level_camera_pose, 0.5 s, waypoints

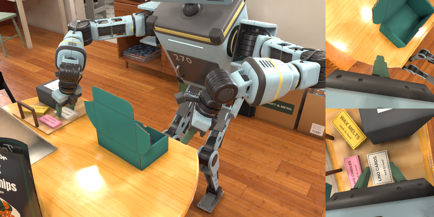R -407 662 1063, -29 93 21, 61 0 80, 55. L 66 552 721, -41 91 10, 18 -2 98, 0. Base. Camera 690, 0 52 85, 100 0 0
R398665516471593521561500580055 L517638430459591510518498598000 B500500500

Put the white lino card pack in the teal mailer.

R403646515471594518553500585045
